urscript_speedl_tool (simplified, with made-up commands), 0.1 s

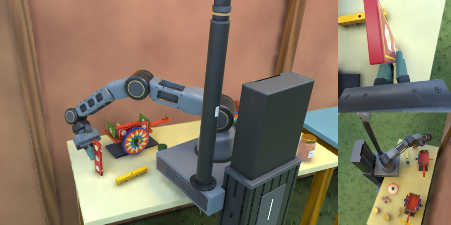R -278 759 1121, 48 71 -51, -74 0 -68, 9. Base. Camera 1585, 2 44 90, 100 -4 0

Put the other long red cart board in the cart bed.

speedl(in_tool([0.028, -0.003, -0.042, 0.00, 0.00, 0.00]), a=5)
rq_move(252)
set_base([0.000, 0.000, 0.00])
